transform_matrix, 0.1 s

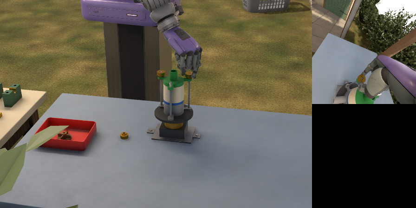R 536 441 1001, -1 -1 -100, 39 92 -1, 2, tips 13 32 121, 16 66 122, 7 33 79, -8 29 71, -16 31 62. Base. Camera 1735 777 1561, -83 -30 -47, -33 94 -2
matrix: -0.921 0.389 -0.011 0.536 0.389 0.921 -0.006 0.441 0.007 -0.010 -1.000 1.001; gripper: 0.002; thumb: 0.013 0.032 0.121; index: 0.016 0.066 0.122; middle: 0.007 0.033 0.079; ring: -0.008 0.029 0.071; little: -0.016 0.031 0.062
base: 0.000 0.000 0.000

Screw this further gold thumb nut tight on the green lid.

matrix: -0.610 0.792 -0.013 0.535 0.792 0.610 -0.001 0.442 0.007 -0.011 -1.000 1.001; gripper: 0.000; thumb: 0.017 0.052 0.114; index: 0.018 0.049 0.118; middle: 0.007 0.032 0.075; ring: -0.008 0.028 0.067; little: -0.016 0.030 0.059
